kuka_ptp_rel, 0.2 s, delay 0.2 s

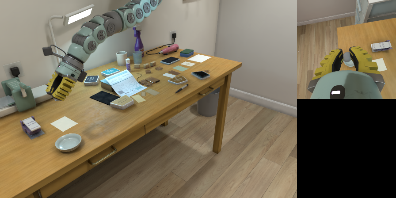R joints 14 19 -9 7 -16 -14 -171, 852 -26 215, 70 -7 -71, -9 -100 0, 17. Torso joints 716. Camera 1153 614 534, -67 -57 -48, -63 77 -4

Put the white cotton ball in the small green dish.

PTP_REL {A1 -0.40, A2 0.10, A3 0.38, A4 -0.54, A5 0.10, A6 0.64, A7 0.48}
GRIP(14.4)
SET_torso({t1 -17.3})
